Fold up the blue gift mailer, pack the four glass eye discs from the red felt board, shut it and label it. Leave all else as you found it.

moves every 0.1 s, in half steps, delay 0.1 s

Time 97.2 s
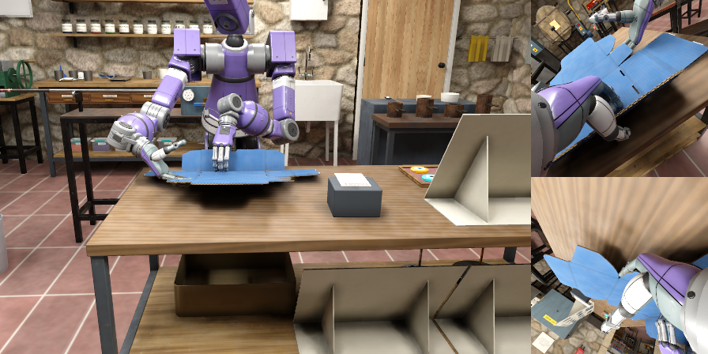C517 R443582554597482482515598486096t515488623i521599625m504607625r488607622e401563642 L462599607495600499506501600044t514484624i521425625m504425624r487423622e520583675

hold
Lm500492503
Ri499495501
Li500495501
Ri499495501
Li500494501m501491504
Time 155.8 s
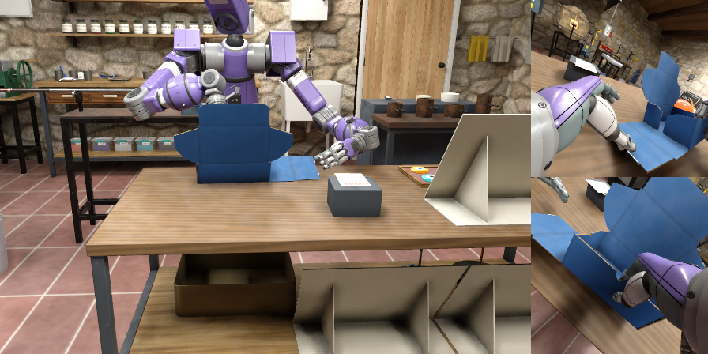C517 R469581602499599512530512405000t515540623i521553626m504551625r488548622e391551638 L549589589409540490499522598091t515506624i521400625m504400625r488400621e563570683

L514540500
L506516500
R500500500
hold
L493500501
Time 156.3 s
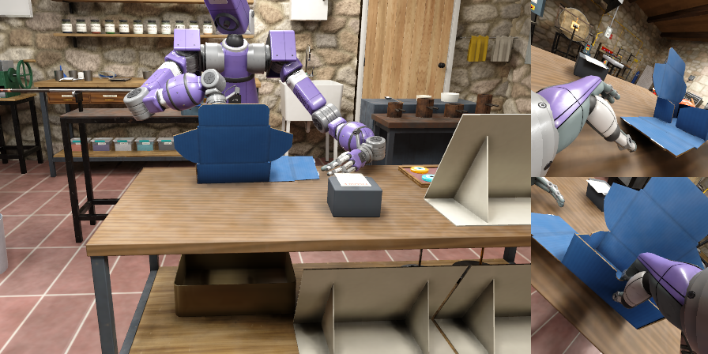C517 R469581602499599512530512405000t516540623i521553626m505551625r487548622e391551638 L552596589409540490499522598091t515506624i521400625m504400625r488400621e563569680

L463500505500496500500
L431500509
L422500507500496500500
R500502503 L435498497
R499518513500498500500 L460496488506496506500
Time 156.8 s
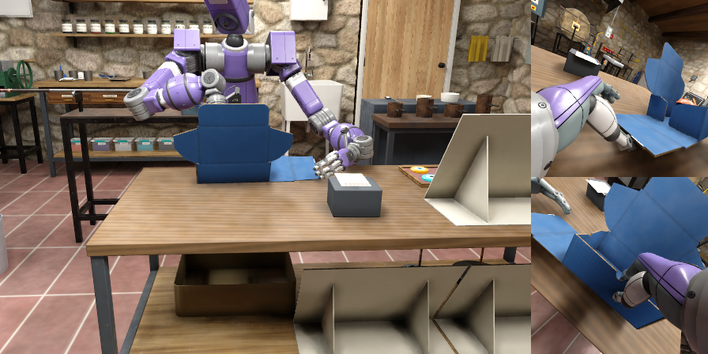C517 R469581602499599512530512405000t516540623i521553626m505551625r487548622e391551638 L539596590410541488496522598091t515506624i521400625m504400625r488400621e558577688

R497536525500496500500 L486490483513494513500
R497544528 L499486482517492514500
R500542523 L502486482518492516500t500499500
R500540517500498500500 L503486480517492514500
R500536511 L503488483517492511500
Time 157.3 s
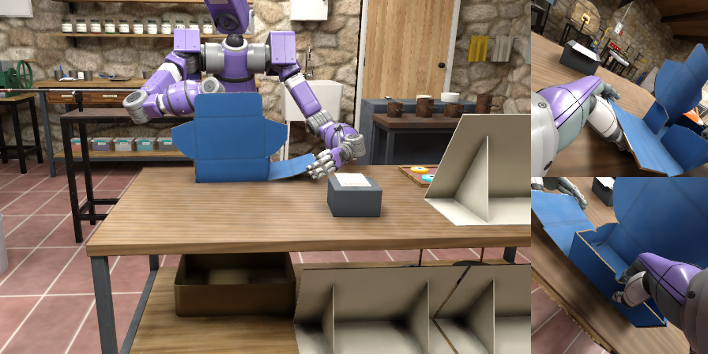C517 R468590607499599512531512406000t516540623i521553626m505550624r488546621e389556642 L535593585406532487489508599091t515506624i521400625m504400625r488400621e558576686

R499522504 L501492490511494509500
R497512503i498479490r500501500
Lt502499501
hold
Rt500526488m499496498r500498499 L493502499t503499501
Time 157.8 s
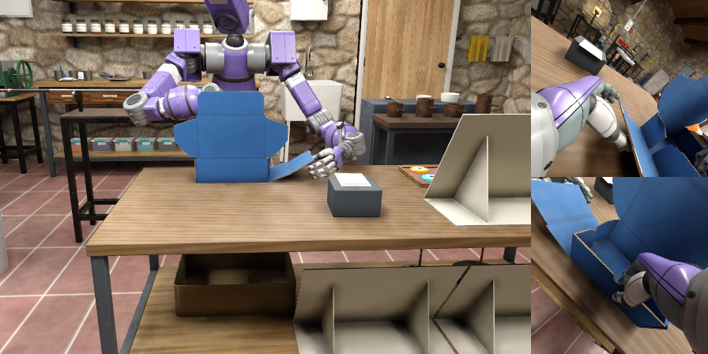C517 R468592608499599511532511406000t516540623i521553626m505550624r488546621e388557643 L535591584405528486485502599091t514506624i521400625m504400625r488400621e558575686

R499512504503506500500 L463512500493502501500
R500514506503510500500 L432520502489502503500
L428516507491500506500
L439504512499498507500
L456490515514498509500t503500500
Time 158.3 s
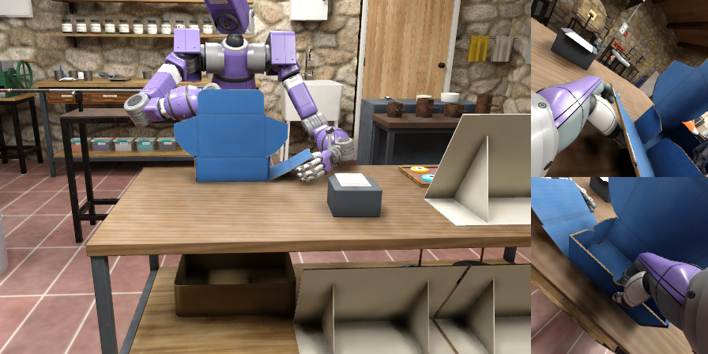C517 R468593608500599511528511405000t516539624i521553625m504549624r487546620e389557643 L525594584404525485486507599090t514505625i521400625m504400625r488400621e552580687

L466480517528500509500e527494524
L474478517534500509500t503501499
L480480517537502509500t503502499
L483484514538504510500t503502499
L484484510537504512500t503503499
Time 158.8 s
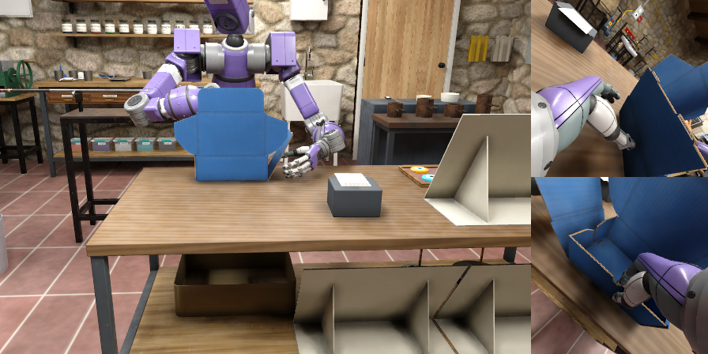C517 R469593608500599511528511405000t515539624i521552625m504549624r487546620e389557643 L515589590403521492487480597089t515504624i521400625m504400625r488400621e558578692

L482482504535500507500
L483478500535496504500t502502500
Rr501497499 L480478497537494503500
L479478496535492502500
L477482494535492499500
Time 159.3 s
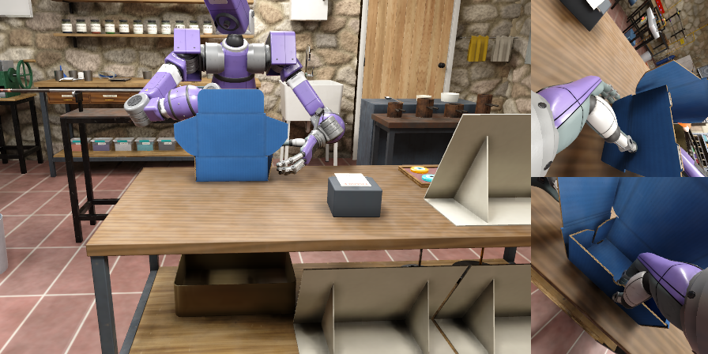C517 R469593608500599511528511405000t515539624i521552625m504549624r488545621e389557643 L510584591402517496488449585092t516507624i521400625m504400625r488400621e563573688

L476488496533492496500t500499501
L473494496521490485500t500498501
L473496498506488472500
L475496500499490465500t500498500
L477498500497492463500
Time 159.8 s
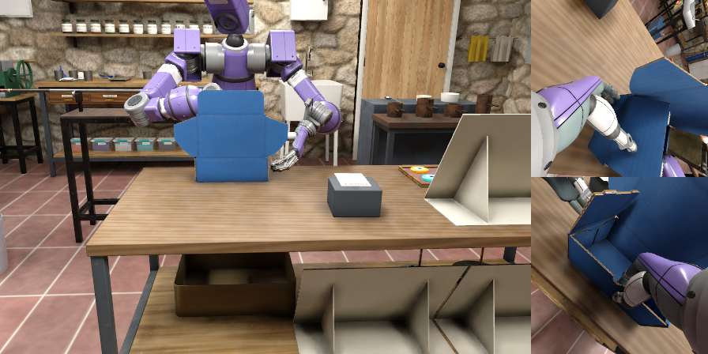C517 R469593608500599511528511405000t515539624i521552625m504549624r488545621e389557643 L504582590406531490472437573091t515506625i521400625m504400625r488400621e565569683

L480502500496494465500t501499500
L484506501492494466500
L487510504486496466500
L487512504480496469500
L490514507476500473500
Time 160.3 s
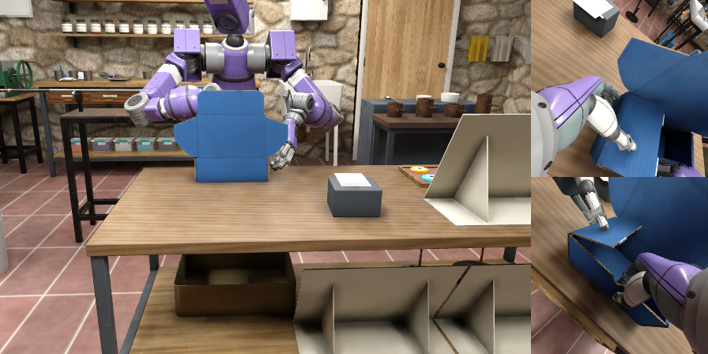C517 R469593608500599511528511405000t515539624i521552625m504549624r488545621e389557643 L501583590420558482451455575091t516506624i521400625m504400625r488400621e564569680

L493516507473504479500
L497514506482504487500
Rt500527488m501497499 Lt497500500
Lt496500500
L500504500499500499500t495501499
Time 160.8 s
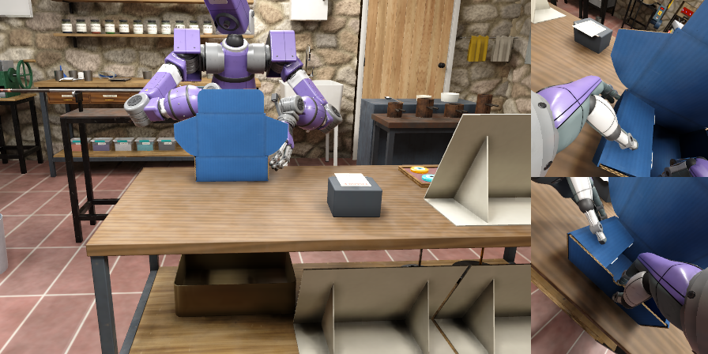C517 R468593608500599511528511405000t515539624i521552625m504549624r488545621e389557643 L501586591427564474447473581089t518504625i521400625m504400625r488400621e564570684

Lt494501499
hold
Lt494502499
hold
Lt494502500
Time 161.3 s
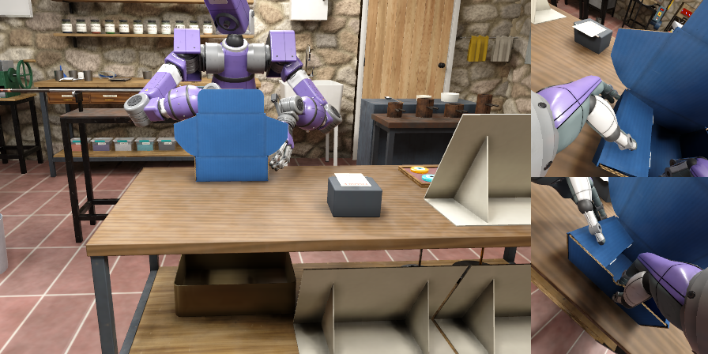C517 R468593608500599511528511405000t515539624i521552625m504550624r488545621e389557643 L501586591428564473447474581090t516505624i521400625m504400625r488400621e563571684

hold
hold
hold
hold
R501510504t499521491i499485493m500498499 Lt499498501i500503501m500501501
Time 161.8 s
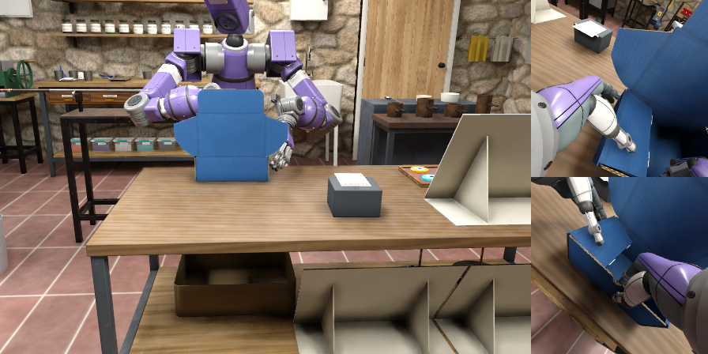C517 R468593608500599511528511405000t515539624i521552625m504550624r488545621e389557643 L501586591428564473447474581092t514507625i521400625m504400625r488400621e564571684

R501506504t499507498i500495498m500499500r500499499 L500502500t500493502i500505501m500503501
R503504506t500499500i500501500m500501500r500501500 Lt500490502i500506501e506496500
R504498507499502501500t500499500i500501500m500501500r500501500 Lt500489502i500506501m500503500
R504480510482504498500t500498500i500501500m500502500r500502500e497498500 Lm500503500r500504500
R503464511463508494500t500498500i500502500m500503500r500503500e490500507 Lt499499500i499500500m500500499r500502500
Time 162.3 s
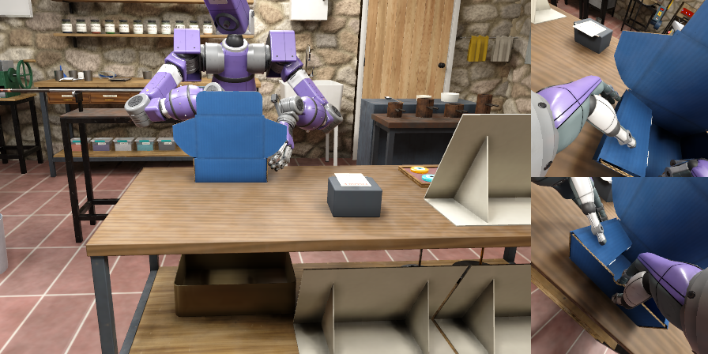C517 R469591609500600506526506404002t516536624i521555626m504551624r488547621e389557643 L501586591428564473447474581078t517499626i521407627m504404626r488401621e564570684

R501458510455510491500t500495500i500506499m500508500r500508500 Lt498499500i500499500m500499500r500499500
R504464507453510493500t500490500i500513499m500513501r499519501 Lt498500500i500498500
R507474504453510493500t500486500i500516499m500515501r500517501 Lt498507498i500495499m500497500
R510484501453512493500t500491500i500511500m500512501r501511500 Lt498508498i500495499
R511494500451512493500i500504500r500509500e514528517 Lt497508497
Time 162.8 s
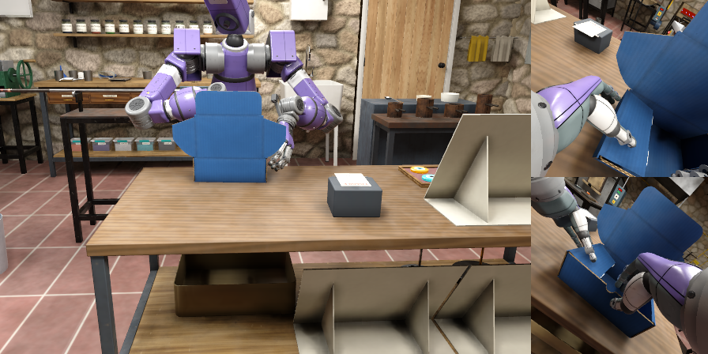C517 R471582609506593464516464408031t515523624i521571625m504568625r488566621e389562647 L501586591428564473447474581087t517504625i521402626m504402625r488400621e564570684

R516500499455510494500m500503500r500506500e520526514 Lt497505498
R535502499470510496500e545530503 Lt497503498
R554502497486510497500e572530493 Lt497502499
R559502498501510499500e578524488
R551502497516508502500e571512486 Lt497500500
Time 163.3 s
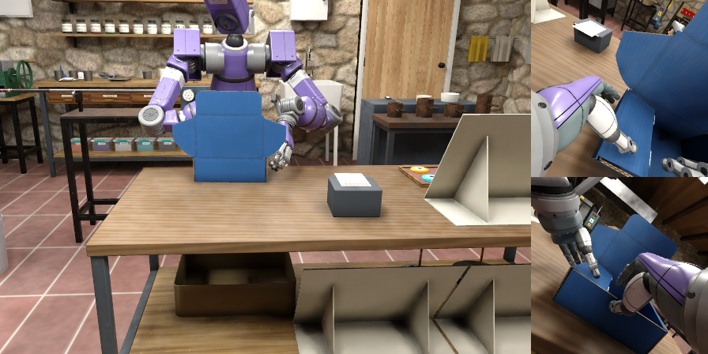C517 R479582608505582443507443418034t515523624i521571625m504571625r488572621e399568648 L501586591428564473447474581093t516509623i521401626m504401625r488400621e564570684

R533500493531504500500 Lt497499500
R511502489542502500500 Lt497498501
R503506489548500500500 Lt497498501
R503510489548498500500 L500500500503500503500t497498501
R503516489550498499500e513490487 L506496497513504516500t497497500
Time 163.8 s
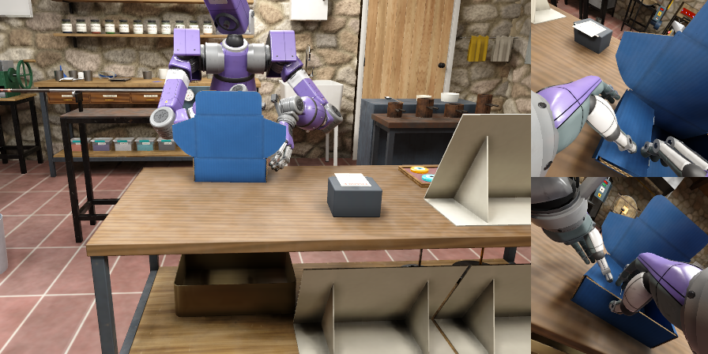C517 R485584607503598478505478403034t515523624i521571625m504571625r488572621e412569645 L501586591427563474447473580092t515507624i521401626m504401625r488400621e564570683

R500520489547498499500 L513490496521512533500
R500514494528500500500i500500501 L518492496515520538500t501499500
R500506500511500500500 L521498496507528541500t502501500
L524500499498532541500
R500502500 L527502499491532537500
